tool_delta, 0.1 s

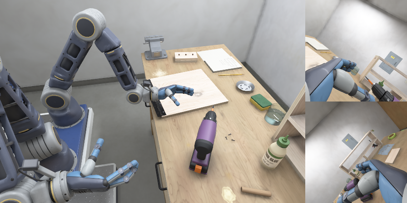R -101 391 248, 54 -11 83, 83 17 -52, 81, tips 13 -10 103, 18 89 104, 3 90 105, -11 90 102. L 110 533 599, 75 3 -66, -66 4 -75, 81, tips 13 10 103, 18 -89 104, 3 -89 105, -11 -90 102. Camera 759, -3 68 73, 100 4 0

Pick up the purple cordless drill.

R500500500500500500500 L469529535496502500500
